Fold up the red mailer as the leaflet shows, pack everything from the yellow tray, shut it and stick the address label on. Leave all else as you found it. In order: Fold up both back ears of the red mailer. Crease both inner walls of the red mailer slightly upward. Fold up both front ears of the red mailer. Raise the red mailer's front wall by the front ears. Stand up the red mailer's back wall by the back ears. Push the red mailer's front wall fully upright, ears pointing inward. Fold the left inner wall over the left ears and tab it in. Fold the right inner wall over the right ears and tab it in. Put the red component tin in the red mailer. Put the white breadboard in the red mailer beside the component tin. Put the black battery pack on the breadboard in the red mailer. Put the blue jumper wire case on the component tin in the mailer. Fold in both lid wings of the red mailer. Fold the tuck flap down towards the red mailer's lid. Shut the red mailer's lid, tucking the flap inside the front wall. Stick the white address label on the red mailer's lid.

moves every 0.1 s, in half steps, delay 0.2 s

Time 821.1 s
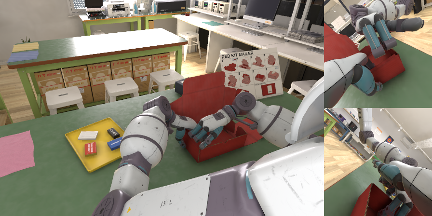C531 R533653425450586494423453457000t583618599i532562590m507562593e667646385 L523664444506600507409509459006t522456652i529431653m506430653e472619324

R497528501
R500526500
R500532500
R500536500e496510483
R498542499i500499501e496510483
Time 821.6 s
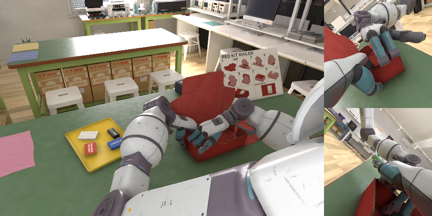C531 R533658426449586495423452457000t583618599i532563589m507563592e667647383 L523664444506600507409509459006t521456652i529430654m506430653e472618324

R496546499i500498501m499498502
R496546499
Ri500497502m500497503
R496546499m500497504
Ri499497502
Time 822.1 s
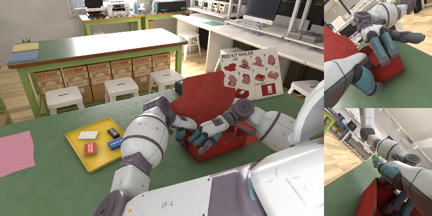C531 R533658426449586494424452458000t583618599i533563588m507563591e666648382 L523664444506600507409508459006t521456652i529430654m506430653e473619324

R496542499 Lt500497499i500502499m500502499
R498520499i499497502m500497504 Lt500499500i500501500m500501500
R500494500i500497503m500497504 Lt500501500i500499500m500499500
R509464504
R523436511i500501500 L497498501499500502500t500501500i500499500m500499500
R546416520i500502499m500502499 L499494502499502504500t500501500i500499500m500499500
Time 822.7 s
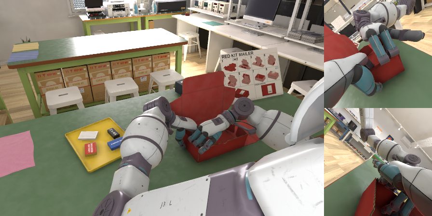C531 R533657426450587494423453457000t583618599i532559591m507559595e667648383 L523665444506600507409509459008t521457653i529429654m506429654e472619324

R563416525i500502499m500503498 L502494501499502504500t500503500i500497500m500497500
R579424533e549476523 L502496501499502504500t501508500i500492500m500492500
R590436538i500501499 L500498500498502506500t501511500i500488500m500488500
R599450543 L501498503496500505500t500512501i500487501m500487501
R608462547 L503498503498500506500t500511501i500487501m500488501
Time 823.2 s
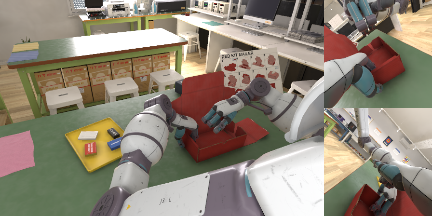C531 R548636432450586495423453457000t583618599i532561590m507562593e676642389 L523664444503600506408505460020t521463653i529423654m506423654e472618326

R614472549 L506500502498500506500t500508500i500490500m500491500
R607476546 L506500500498500506500
R568486529
Lt500501500
R500502500
